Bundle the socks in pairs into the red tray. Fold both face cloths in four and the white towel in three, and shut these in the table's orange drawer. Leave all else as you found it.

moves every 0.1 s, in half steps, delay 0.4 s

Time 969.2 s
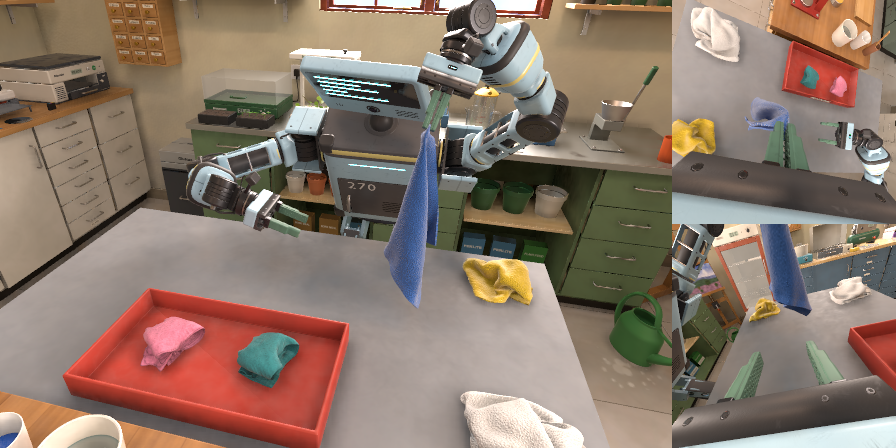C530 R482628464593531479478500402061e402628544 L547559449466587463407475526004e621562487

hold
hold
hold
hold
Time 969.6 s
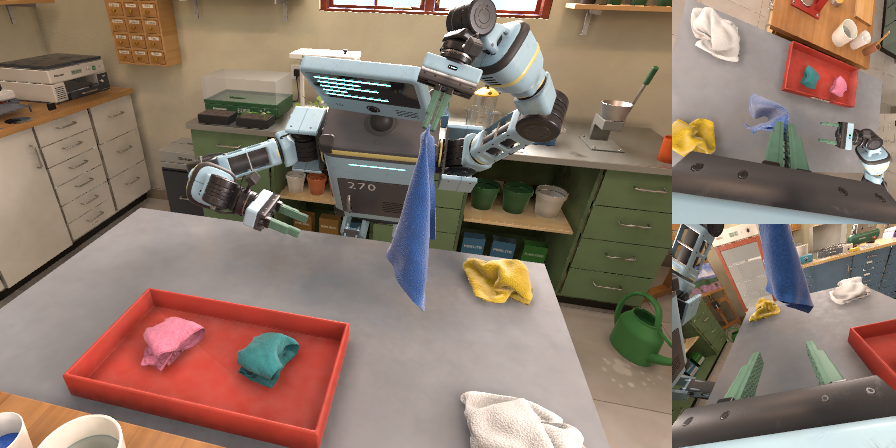C530 R482628464593531479478500402061e402628544 L547559449466587463407475526004e621562487

hold
hold
hold
hold
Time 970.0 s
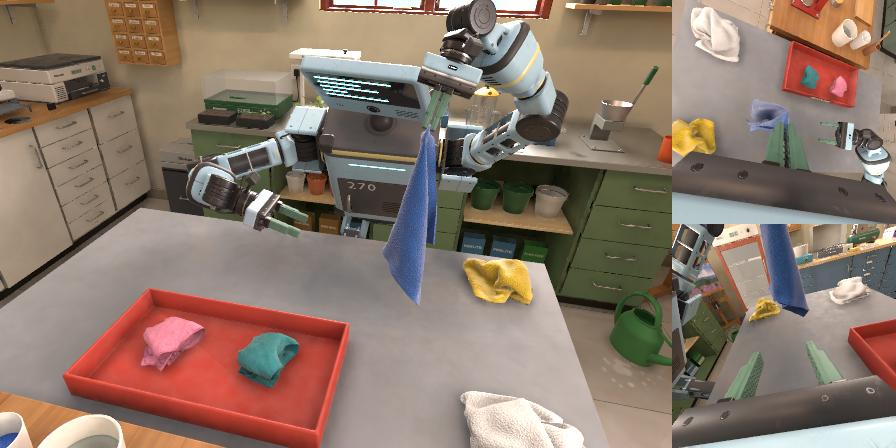C530 R482628464593531479478500402061e402628544 L547559449466587463407475526004e621562487

hold
hold
hold
hold
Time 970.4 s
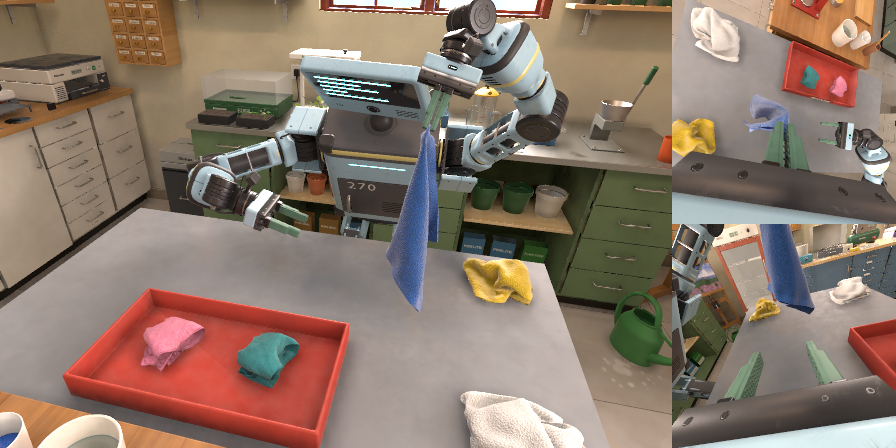C530 R482628464593531479478500402061e402628544 L547559449466587463407475526004e621562487

hold
hold
hold
hold
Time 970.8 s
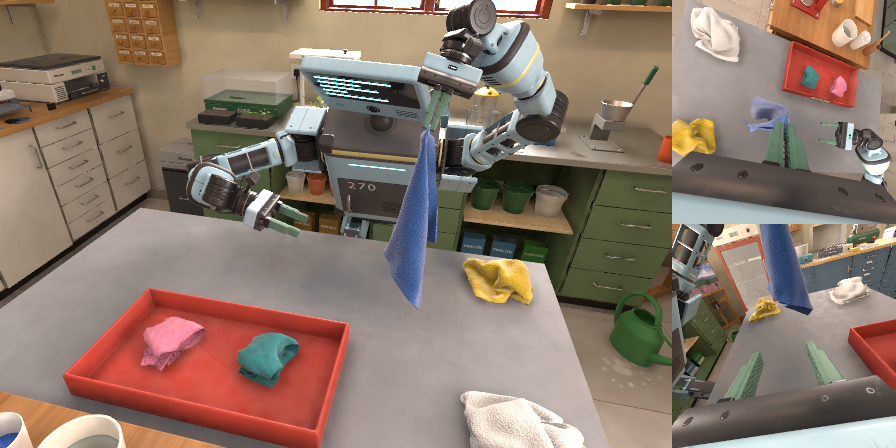C530 R482628464593531479478500402061e402628544 L547559449466587463407475526004e621562487

hold
hold
hold
hold
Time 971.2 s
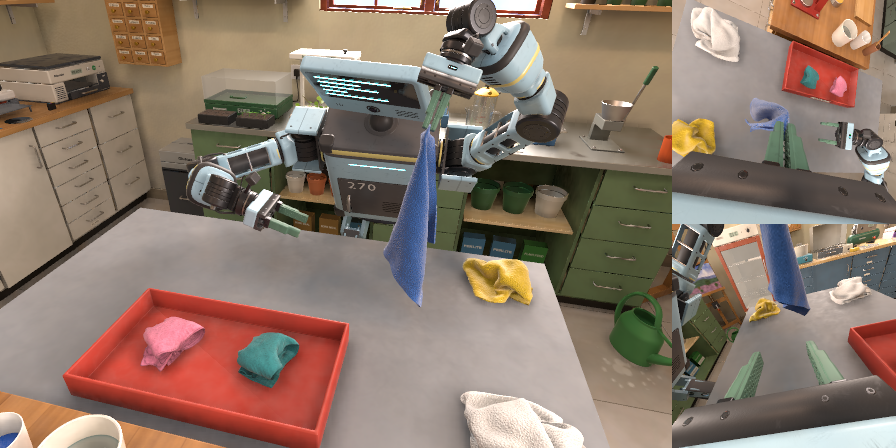C530 R482628464593531479478500402061e402628544 L547559449466587463407475526004e621562487

hold
hold
hold
L500500498502494502500
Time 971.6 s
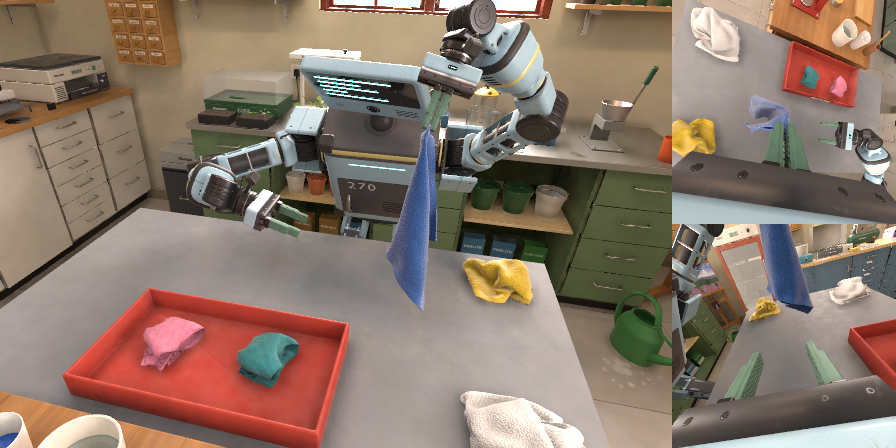C530 R482628464593531479478500402061e402628544 L547559449466587463407475526004e621562487

L500502498507486505500
L502502498511482504500
L501502496511480504500
L501502496511478504500
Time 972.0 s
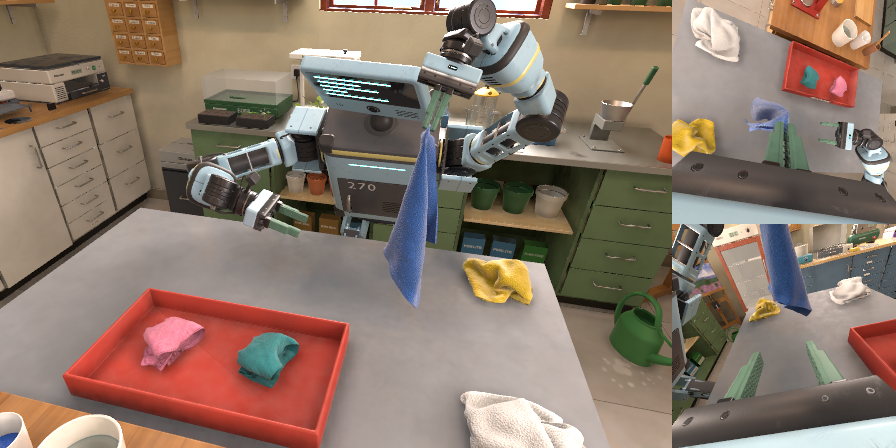C530 R482628464593531479478500402061e402628544 L547559449467587463406475525004e621562487

L501504496511476504500
L501504496511476504500
L501504496511474504500
L501502496511474504500
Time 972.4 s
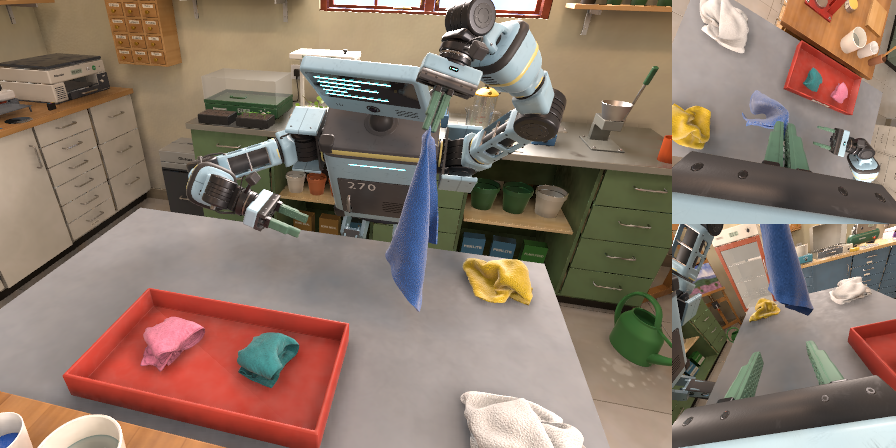C530 R482628464593531479478500402061e402628544 L547560449469589465405471511004e619562487

L501502496511474504500
L502504498511472504500
L502504498513472502500
L501504496511472502500
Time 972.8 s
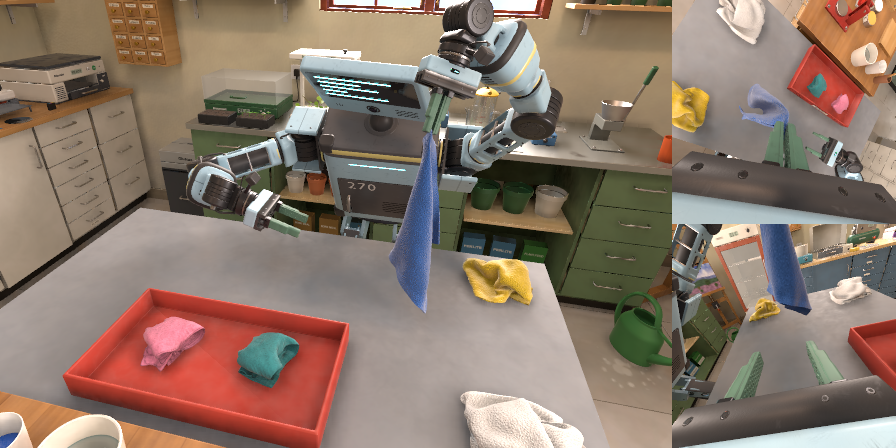C530 R482628464593531479478500402061e402628544 L548560448473591468406468491004e617561487

L501504496511470504500
L503504495511470504500e493492505
L503504495511472502500
L502504498509472502500
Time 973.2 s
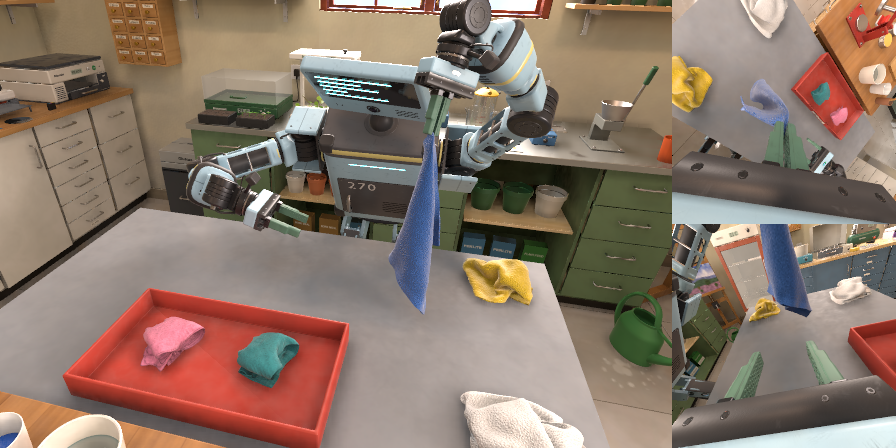C530 R482628464593531479478500402061e402628544 L548561447477593471411468467004e614560488

L500506498509470502500
L501506496509470502500
L501504496509472502500
L502504498507472505500
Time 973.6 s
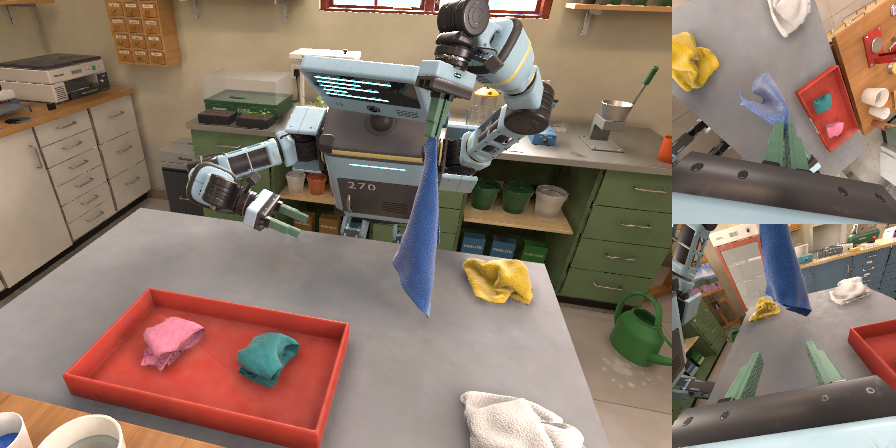C530 R482628464593531479478500402061e402628544 L548562446481594474420469449004e613558488

L502506498507472505500
L504506497507472503500
L504508497507472503500
L502508500507470503500
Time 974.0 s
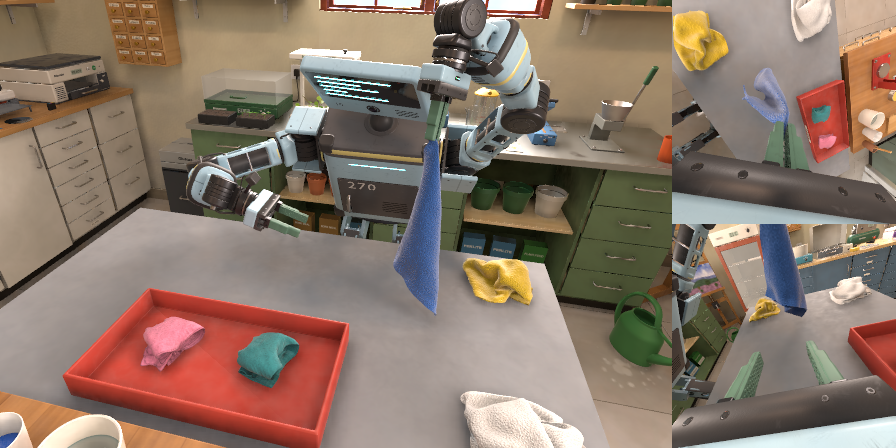C530 R482628464593531479478500402061e402628544 L548563445484596476434472431004e610558488

L502508500507470505500
L502508498505470505500
L504510497505470505500
L504510497505470503500
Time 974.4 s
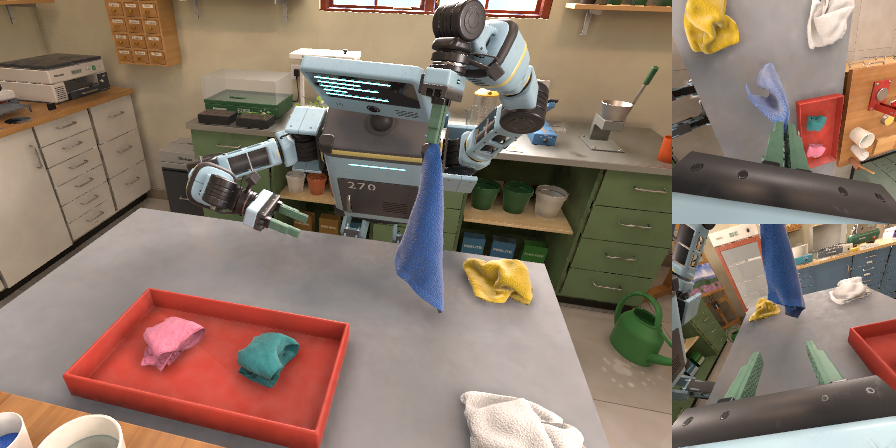C530 R482628464593531479478500402061e402628544 L549565445486597478450474417005e610558488

L502510498507470503500
L502512500507468503500
L502512500505468505500e505496503
L504512497505470505500
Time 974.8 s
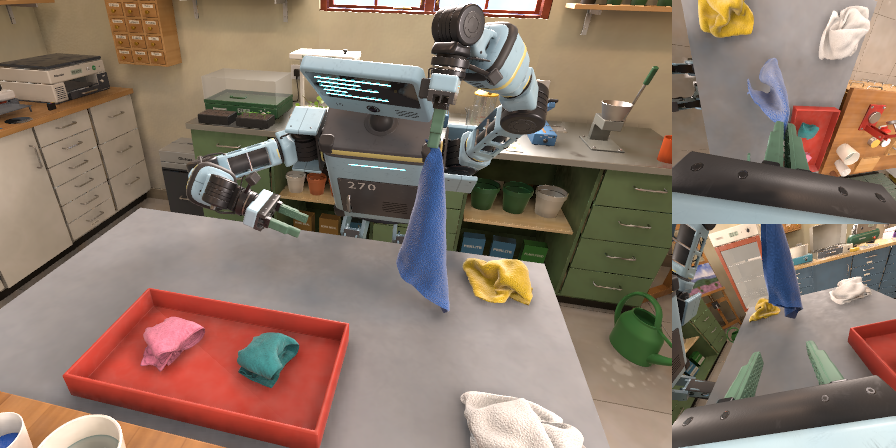C530 R482628464593531479478500402061e402628544 L549567444488597479471477407005e610558488

L502510500505470503500
L502512498505470503500
L502512498503472504500
L504512497503474504500
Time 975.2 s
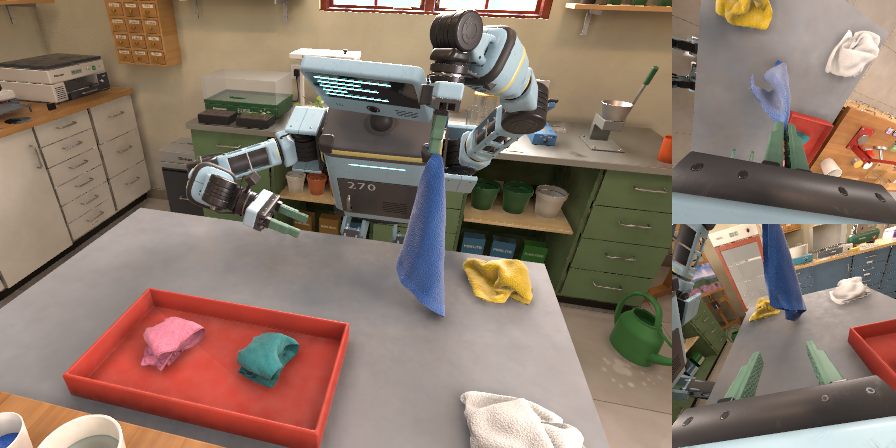C530 R482628464593531479478500402061e402628544 L550569444490598481494480402005e610558488

L502510500505474503500
L500508500504476501500
L500508500502478502500
L502508500502478502500
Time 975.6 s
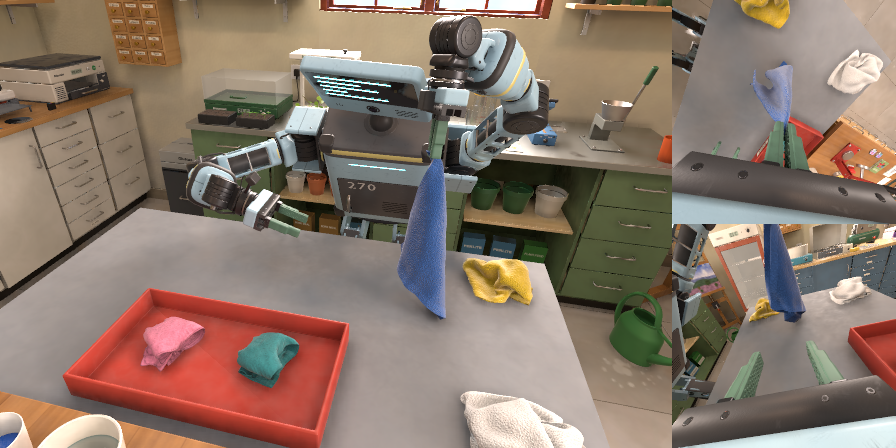C530 R482628464593531479478500402061e402628544 L550572444491598482515483403005e611558488

L504506499502482502500
L502504500502490502500
hold
L500500498500498500500
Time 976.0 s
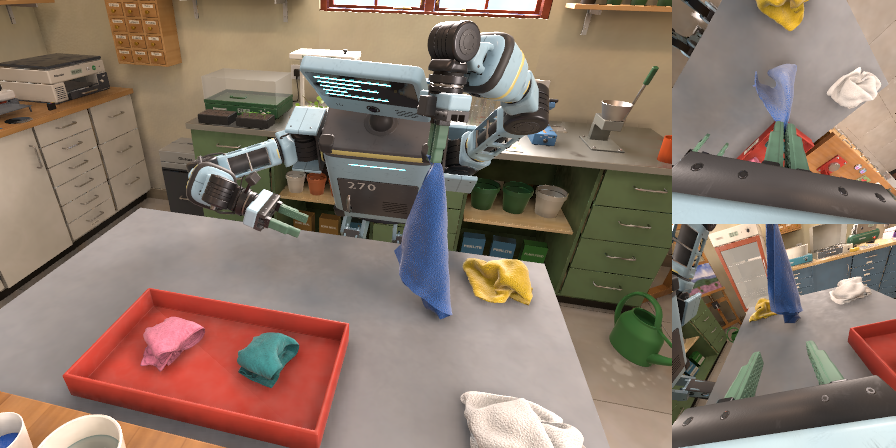C530 R482628464593531479478500402061e402628544 L551574444493598483532486406005e611559488

hold
hold
hold
hold
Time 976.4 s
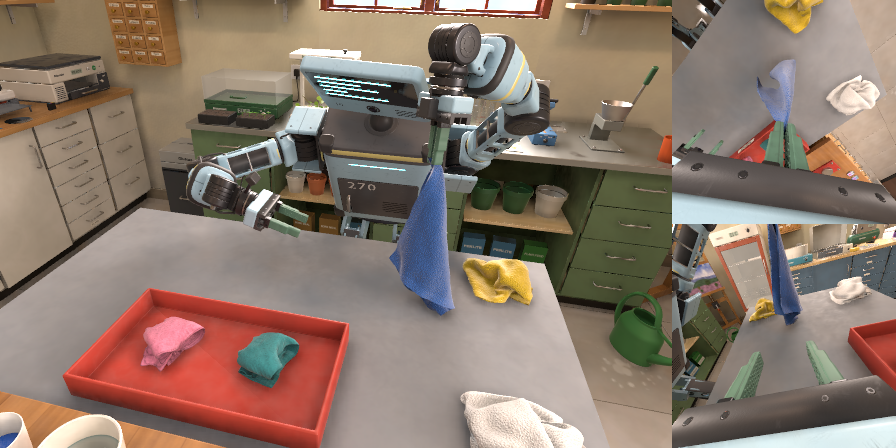C530 R482628464593531479478500402061e402628544 L551575443493599484538488408005e611559488

hold
hold
hold
hold
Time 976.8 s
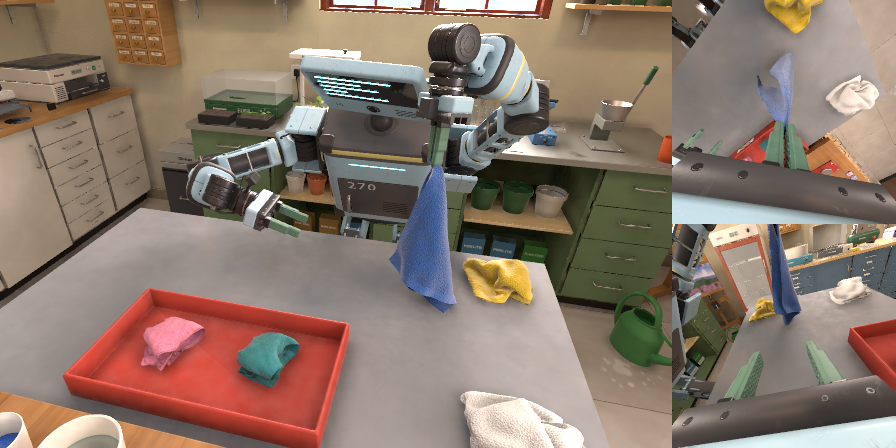C530 R482628464593531479478500402061e402628544 L551575443493598484538488408005e611559488

hold
hold
hold
hold
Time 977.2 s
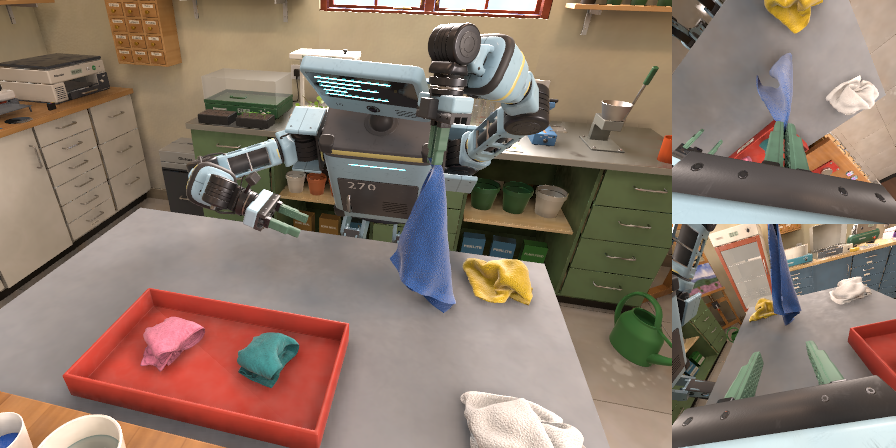C530 R482628464593531479478500402061e402628544 L551575443493598484538488408005e611559488

hold
hold
hold
hold
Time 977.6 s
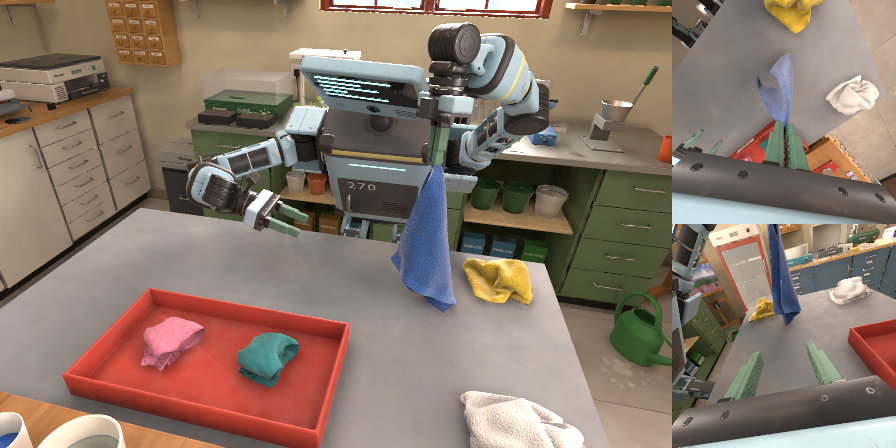C530 R482628464593531479478500402061e402628544 L551575443493598484538488408005e611559488

hold
hold
R524504499500506500496e498490500
R549510499500514502492e498490500
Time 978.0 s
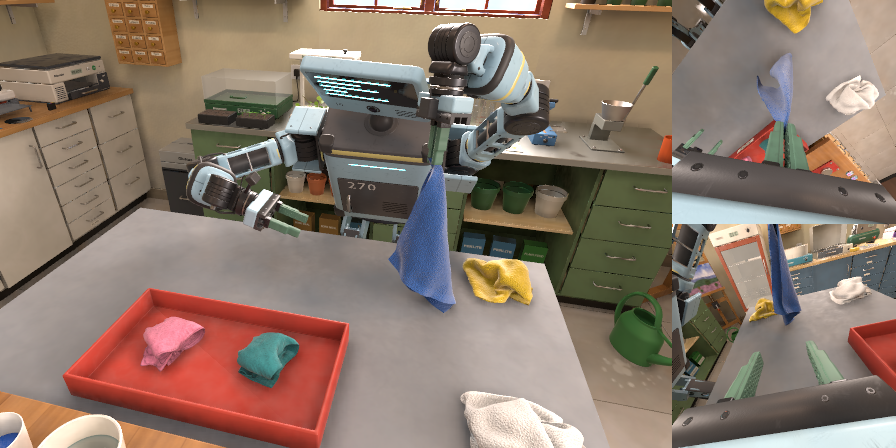C530 R482628464593531479478500402061e402628544 L551575443493598484538488408005e611559488

R563512498500520502500
R565512500500522502496
R567512499500522500500
R569512497500520498500
R564512494500518498500e512472469
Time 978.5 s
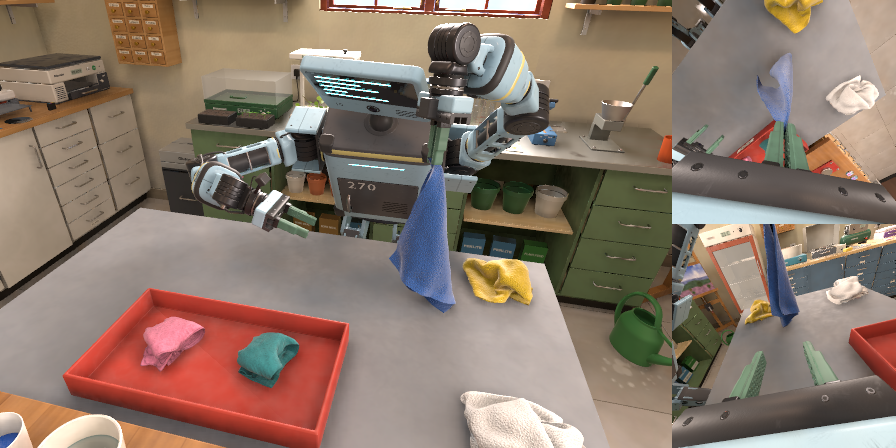C530 R489629464591532473472500404053e402626544 L551575443493598484538488408005e611559488

R558512493500518498497
R549512491500516498500
R544512487500512498500
R541512482500510498500
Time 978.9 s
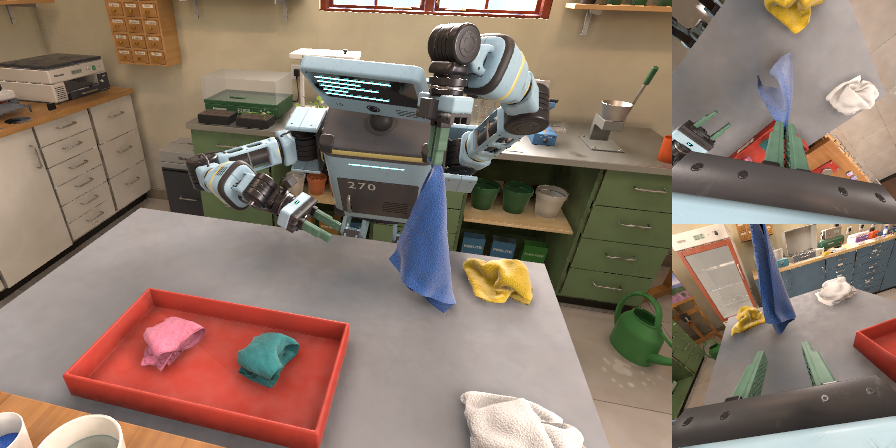C530 R504632463586532459457500410049e403624541 L551575443494598484538488408005e611559488

R539512480500510498500
R535510481500512498500
R531508480498510498500
R527508481497508496500
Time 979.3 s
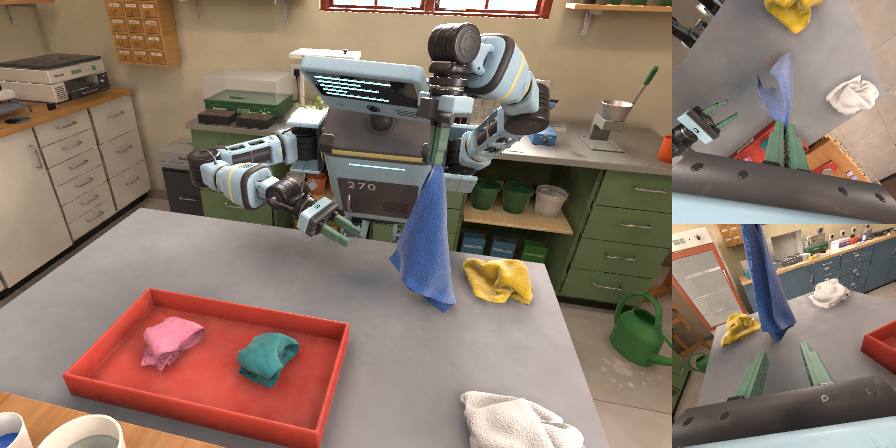C530 R514634461582530451448500414046e406618534 L551575443493598484538488408005e611559488

R523506483499508496500
R515504491500506498500
hold
hold
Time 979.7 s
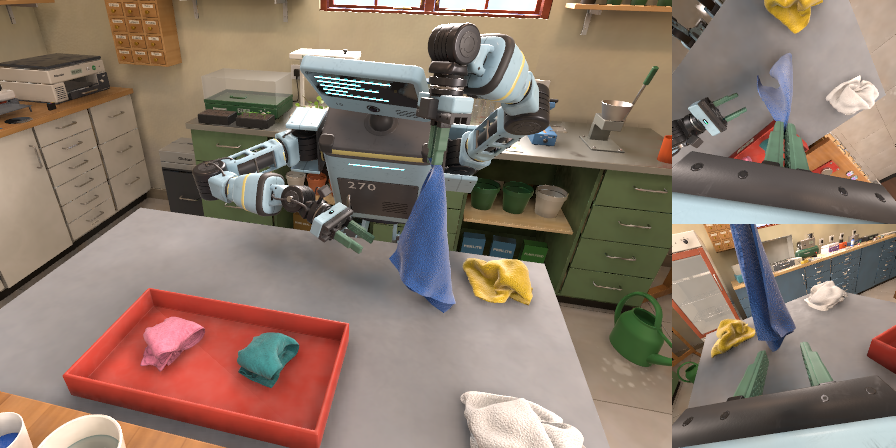C530 R522636457579529445443500418046e412625527 L551575443493598484538488408005e611559488

hold
R507500495500500500497
R517502491500502500500
R524502487
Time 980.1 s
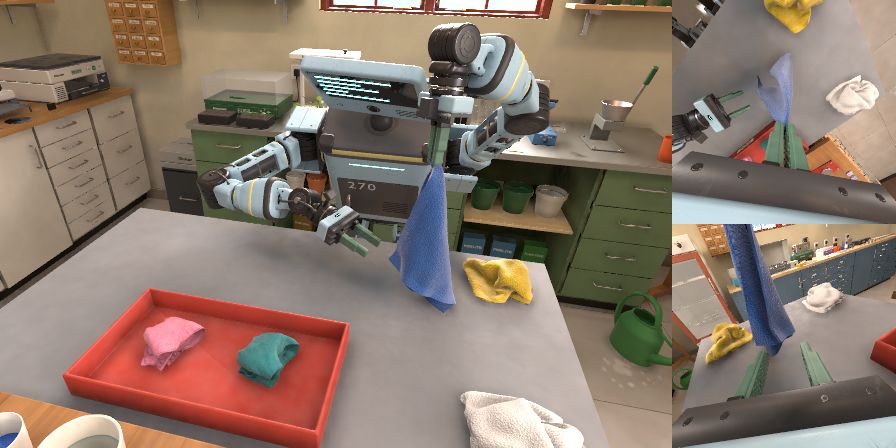C530 R525637455577527442440500420046e416630524 L551575443493598484538488408005e611559488

R526502487500502500500
R526502485500504500500
R526504485500504500497e526510479
R526504485500504500500
R526504485
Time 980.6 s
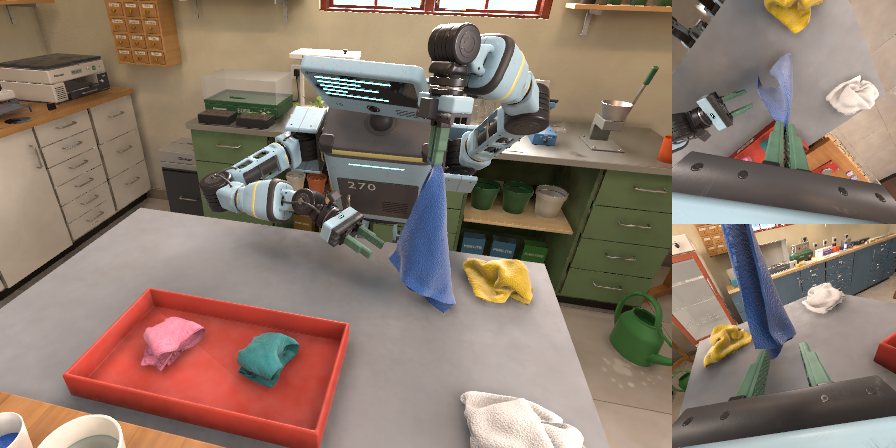C530 R528637453577527442439500420043e418632522 L551575443493598484538488408005e611559488

R525506483500504500500
R523506481500504500497
R521506484500504500500
R518506486
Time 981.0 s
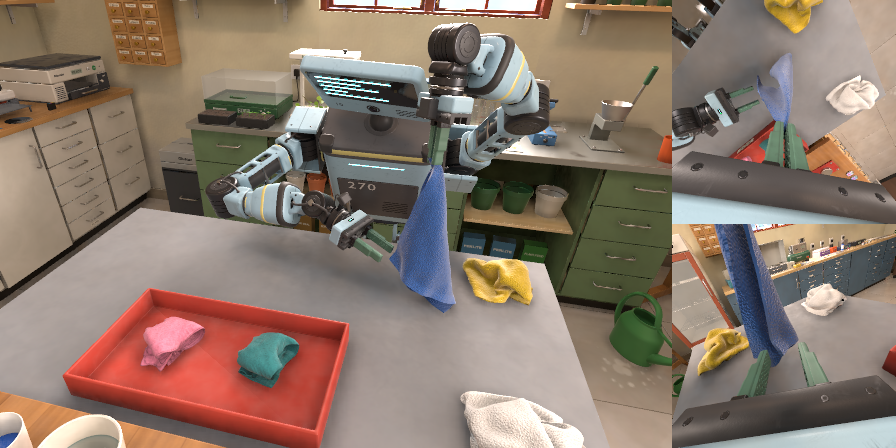C530 R533638450575527440437500422040e424635517 L551575443493598484538488408005e611559488

R511504492500502500500
hold
hold
hold
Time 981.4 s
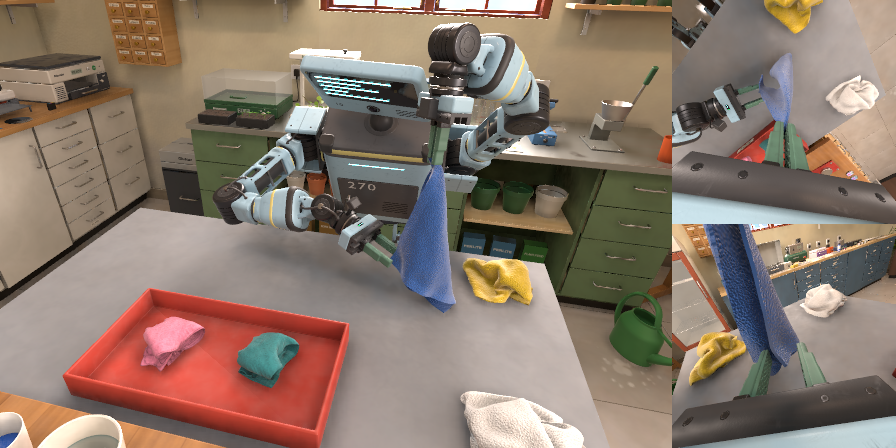C530 R539640446573528438435500424037e431638513 L551575443493598484538488408005e611559488

hold
hold
hold
hold
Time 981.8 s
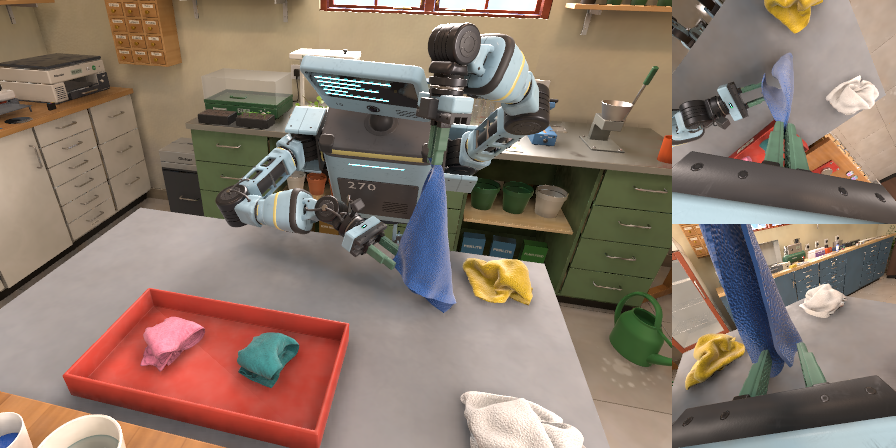C530 R540640446573528437435500424037e432638513 L551575443493598484538488408005e611559488

hold
hold
hold
hold
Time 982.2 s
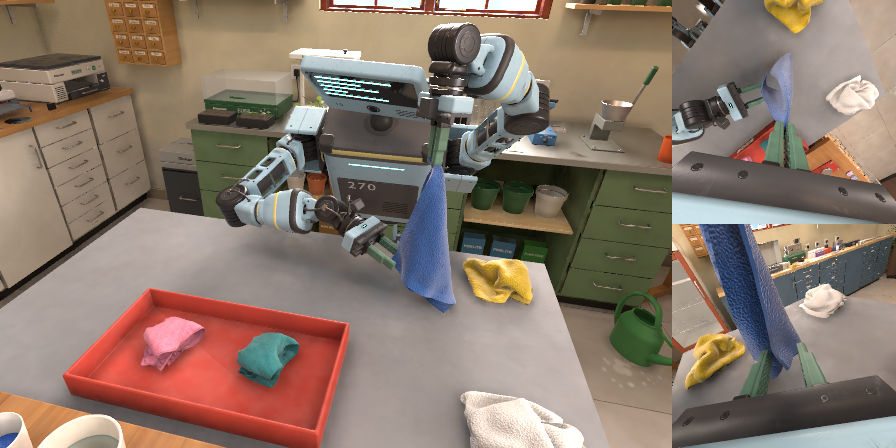C530 R540640446573528437435500424037e431638513 L551575443493598484538488408005e611559488

hold
hold
hold
hold
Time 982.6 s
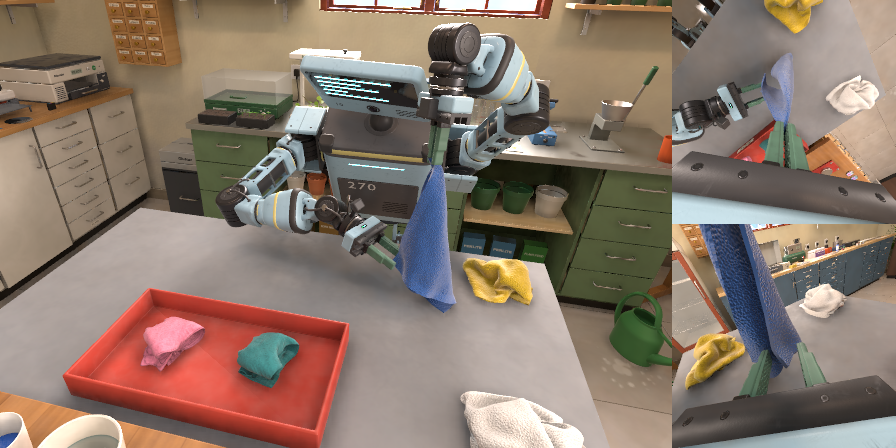C530 R540640446573528437435500424037e431638513 L551575443493598484538488408005e611559488

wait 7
R502500498500500500491
R503500495500500500481
R503500495
R503502495500500500491
R503502495
R503502495500500500495
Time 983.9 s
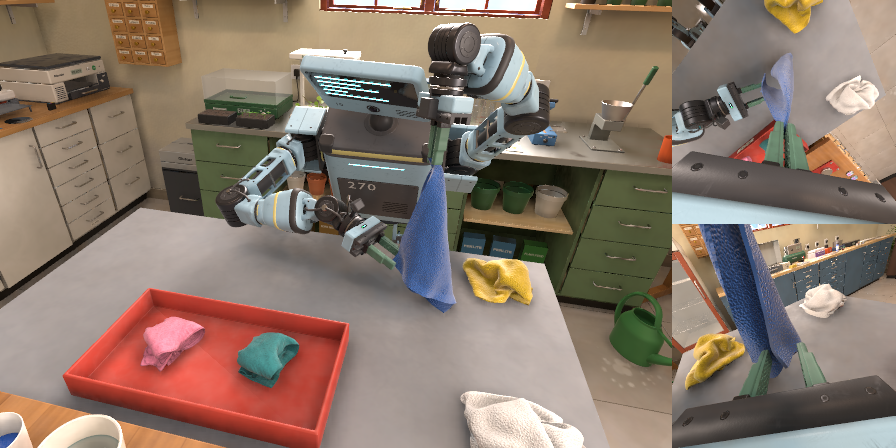C530 R540640445573528437435500424032e432638513 L551575443493598484538488408005e611559488

hold
R502500498
hold
hold
